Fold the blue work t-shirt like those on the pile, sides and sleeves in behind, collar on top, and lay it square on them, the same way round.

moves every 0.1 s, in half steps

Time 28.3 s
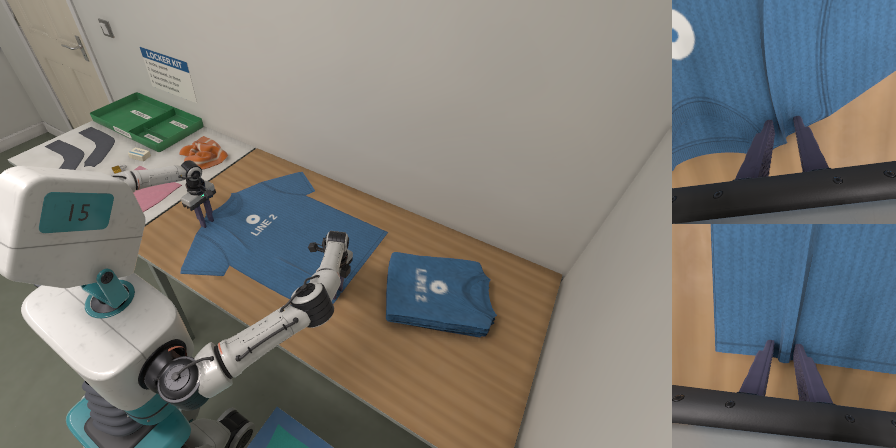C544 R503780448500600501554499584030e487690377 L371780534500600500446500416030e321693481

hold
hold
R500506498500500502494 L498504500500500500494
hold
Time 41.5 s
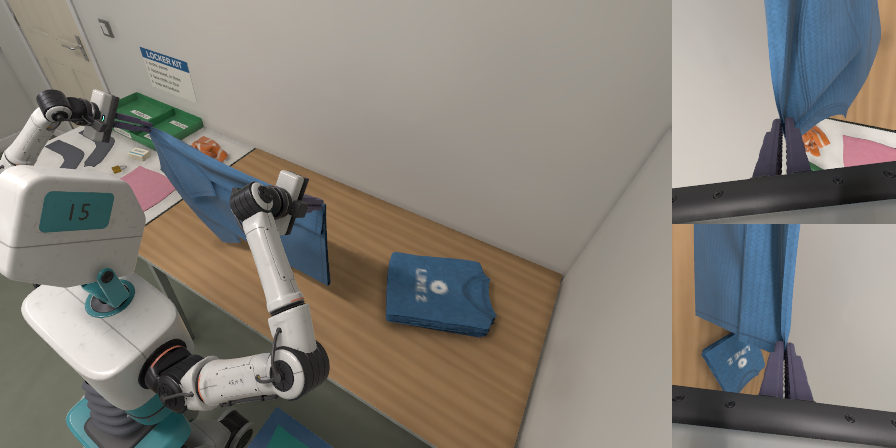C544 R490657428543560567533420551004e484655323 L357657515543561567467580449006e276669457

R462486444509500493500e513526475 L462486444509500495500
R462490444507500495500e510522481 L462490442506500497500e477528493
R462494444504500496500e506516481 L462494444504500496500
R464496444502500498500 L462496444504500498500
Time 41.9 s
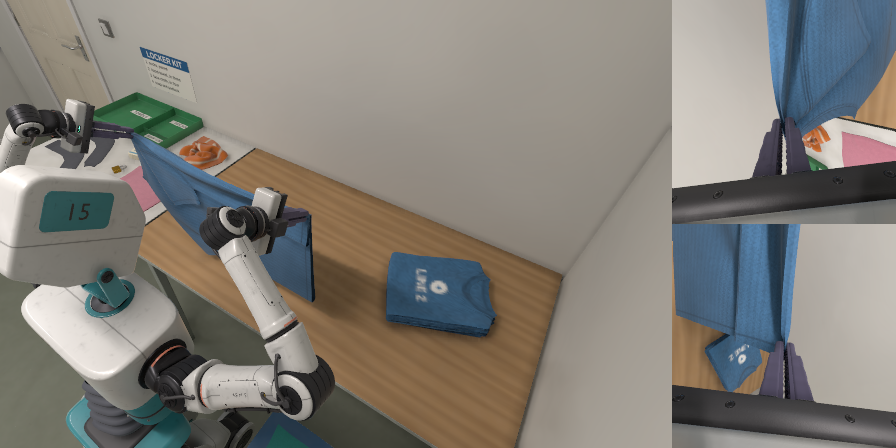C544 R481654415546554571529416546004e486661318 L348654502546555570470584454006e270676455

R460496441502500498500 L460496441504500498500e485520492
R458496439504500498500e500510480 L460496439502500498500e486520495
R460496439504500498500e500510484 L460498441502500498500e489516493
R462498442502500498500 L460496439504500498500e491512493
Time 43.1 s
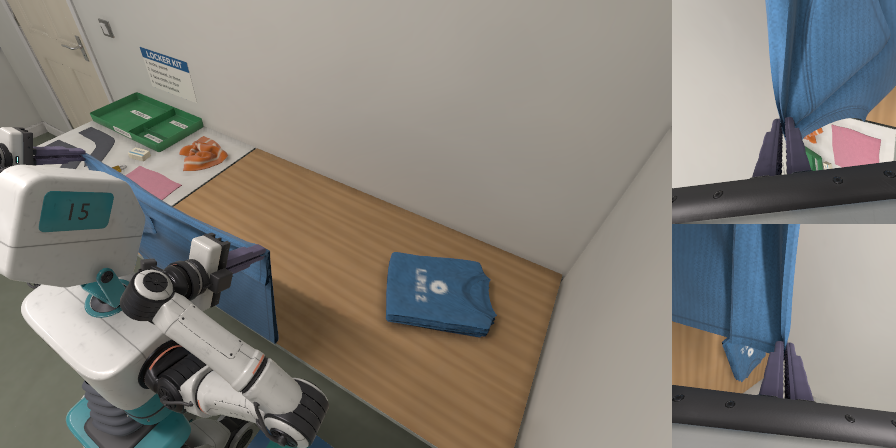C544 R460653385548547574525412540004e484663308 L328653472548547574475588461006e262683449

R500500498
R500500500
hold
hold
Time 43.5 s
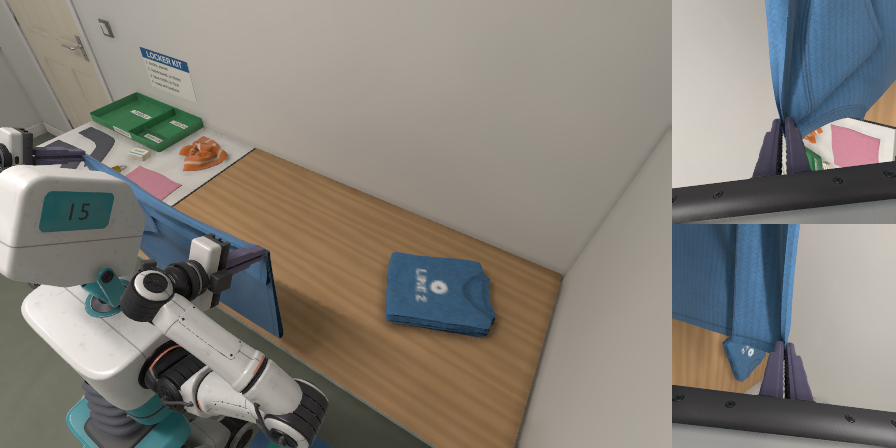C544 R460653385548547574526412540004e484663308 L328653472548547574474588461006e262683449

hold
L500498500
hold
hold
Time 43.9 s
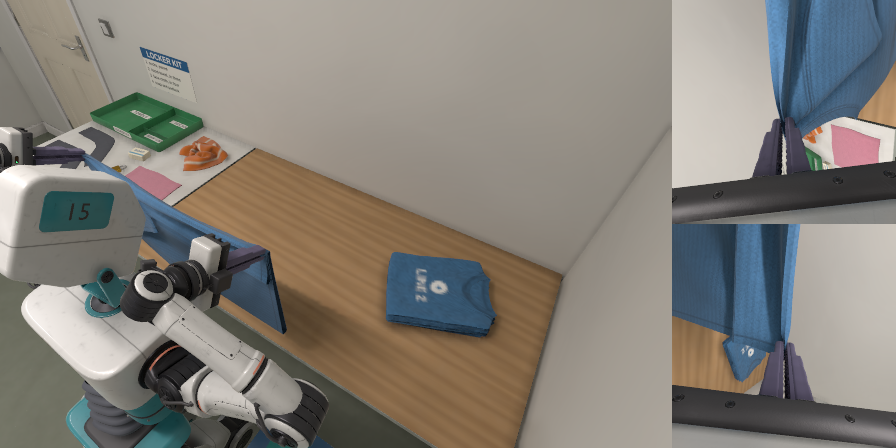C544 R460653385548547574526412540004e484663308 L328653472548547574474588461006e262683449

hold
hold
hold
hold
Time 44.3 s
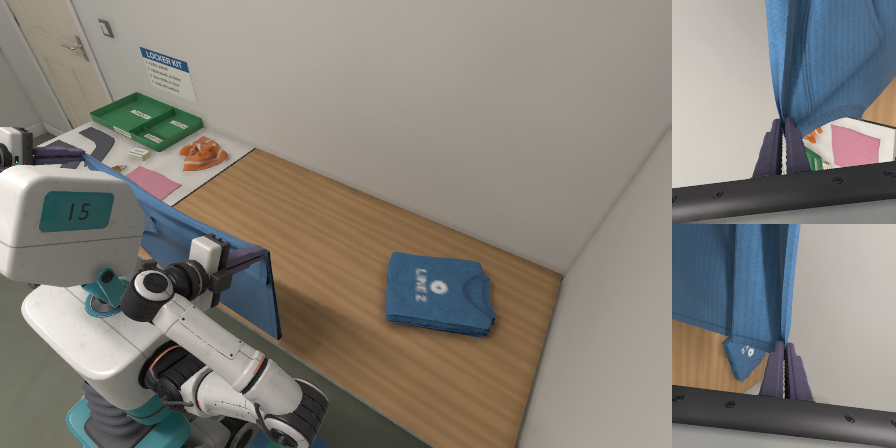C544 R460653385548547574526412540004e484663308 L328653472548547574474588461006e262683449

hold
hold
hold
hold
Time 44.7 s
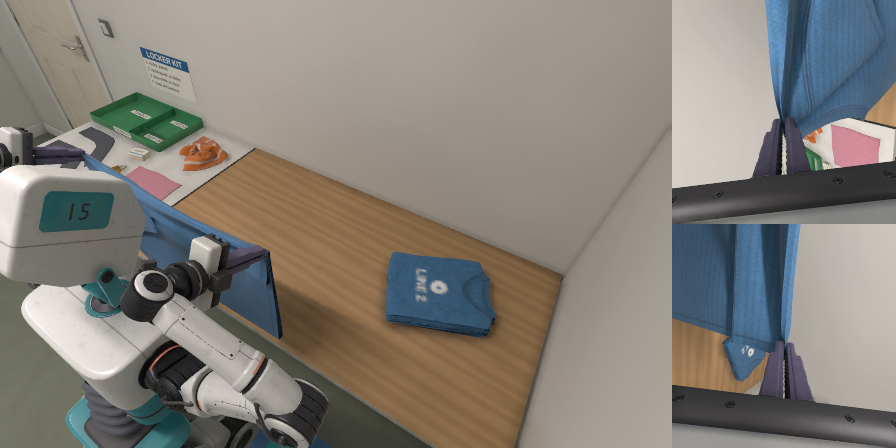C544 R460653385548547574526412540004e484663308 L328653472548547574474588461006e262683449

hold
hold
hold
hold
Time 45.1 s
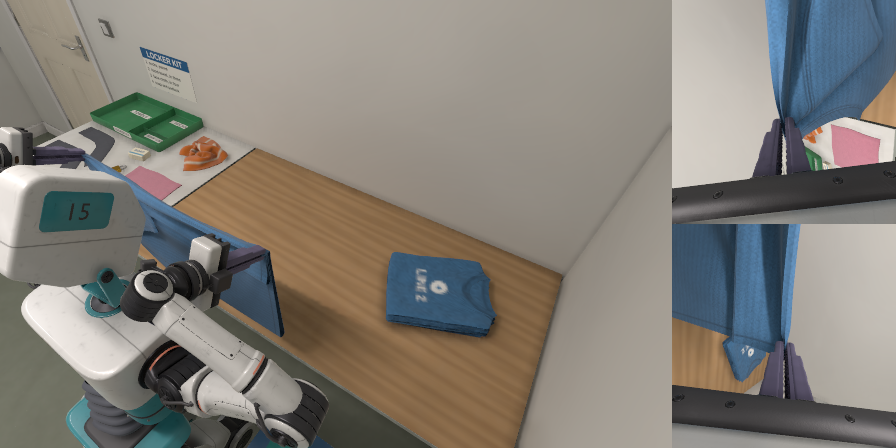C544 R460653385548547574526412540004e484663308 L328653472548547574474588461006e262683449

hold
hold
hold
hold
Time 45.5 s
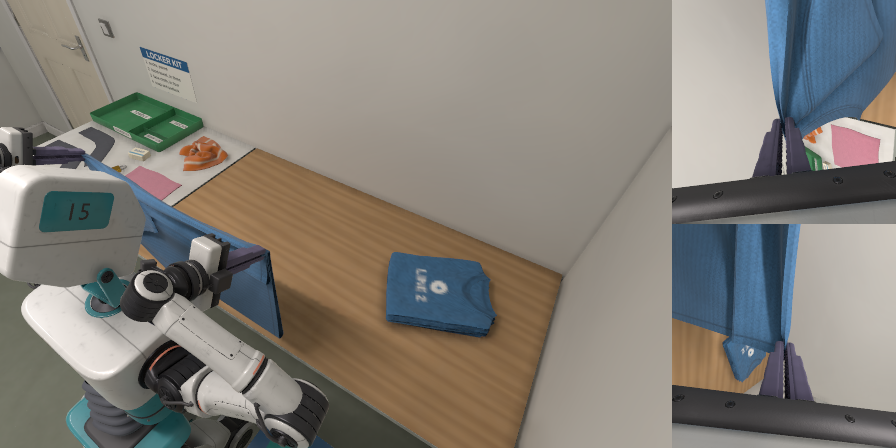C544 R460653385548547574526412540004e484663308 L328653472548547574474588461006e262683449

hold
hold
hold
hold
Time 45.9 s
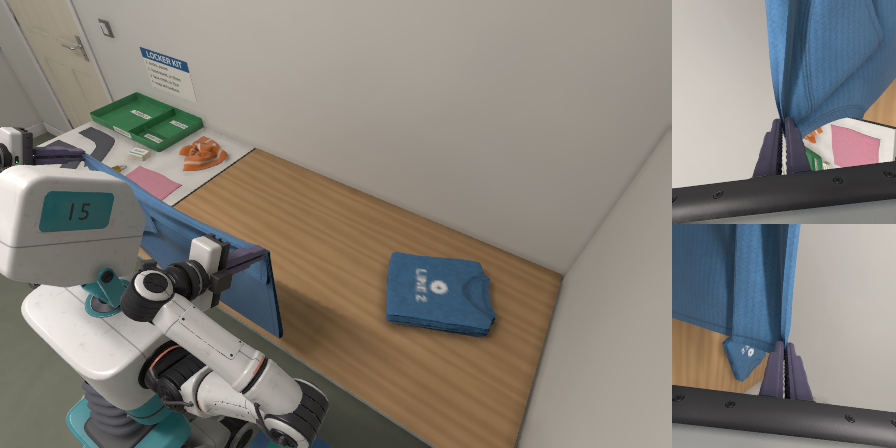C544 R460653385548547574526412540004e484663308 L328653472548547574474588461006e262683449

hold
R498502498502500498500 L498502496
R496504496 L497504494502500500500
R495508489502500498500 L493508491504500498500
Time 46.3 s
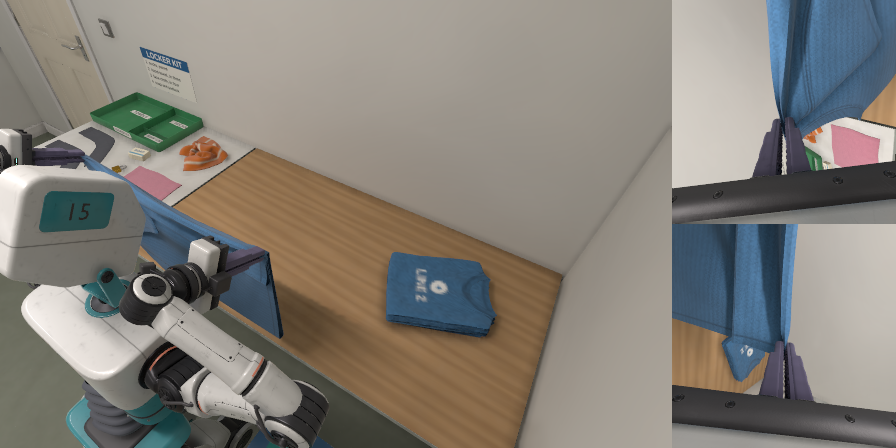C544 R460654384548546575525411539004e484664307 L327654471548546574474589461006e262684449

R493514487504500498500e504510498 L491514489504500496500
R491522487504500498500e508514501 L491520487504500496500
R493528489504500498500 L491526489
R497532494500500500500 L496534496
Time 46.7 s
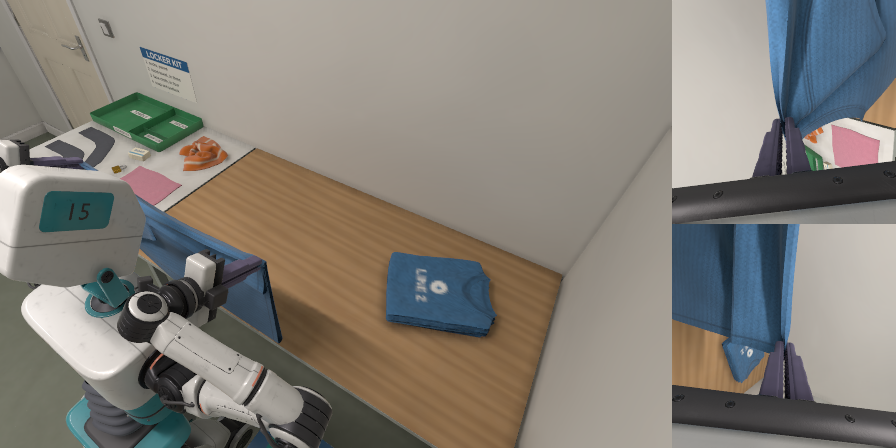C544 R458658382549543576523410536004e486667306 L325658469549543575476590464006e260689448

R502538500496500502500 L502540502498498502500
R507544511492500503500 L507544511493498505495
R512544519491500505500 L512542517489500507500
R517536526489500507500 L517536526487500507500
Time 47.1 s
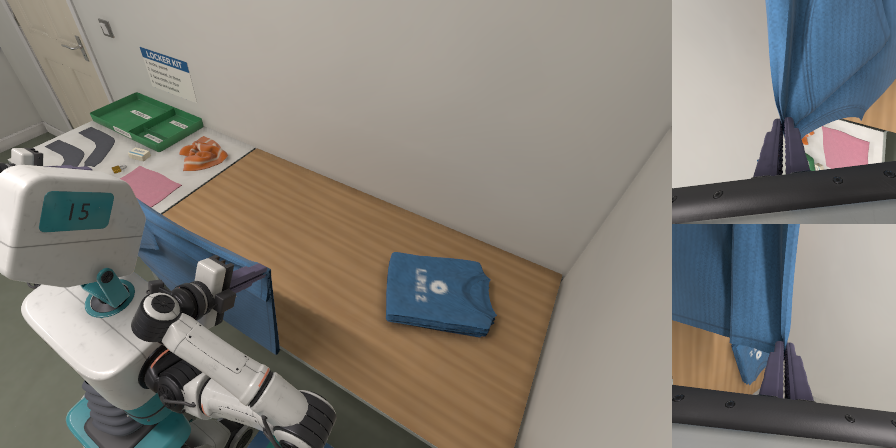C544 R460668385547549573526413541004e487670306 L327668471547549573473587459004e259695448

R523528533489500507500 L522528535489500507500
R530520543489500507500 L527522545489500507500
R535518552489500507500 L533518552487500507500
R538518556489500507500e504498519 L536518556487500507500
